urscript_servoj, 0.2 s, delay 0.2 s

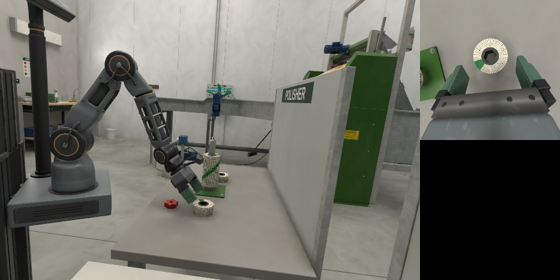R joints 15 25 133 -139 22 -22, 470 -160 832, 52 -39 -76, -60 -80 0, 94. Torso joints 439. Base. Camera 142 -941 1184, 43 89 -17, 90 -42 7
servoj([0.2692, 0.4309, 2.3257, -2.4311, 0.3776, -0.3859])
rq_move(0)
set_torso([0.439])
set_base([0.000, 0.000, 0.0000])

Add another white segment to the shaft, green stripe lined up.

servoj([0.2734, 0.4661, 2.3078, -2.4609, 0.3907, -0.3581])
